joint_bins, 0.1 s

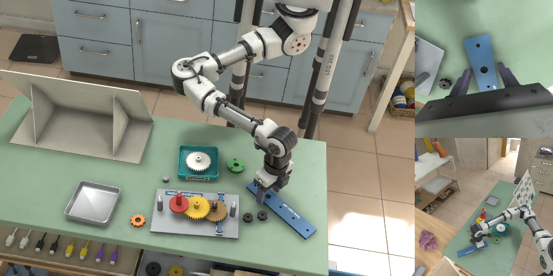R joints 56 81 -93 119 81 -92 8, 664 25 880, 0 -1 -100, -81 58 0, 62. Torso joints 675. Base. Camera 1568 -28 2008, -69 -11 -72, -21 98 6

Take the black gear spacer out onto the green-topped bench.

130 133 135 124 135 125 110 78 128 128 128 128
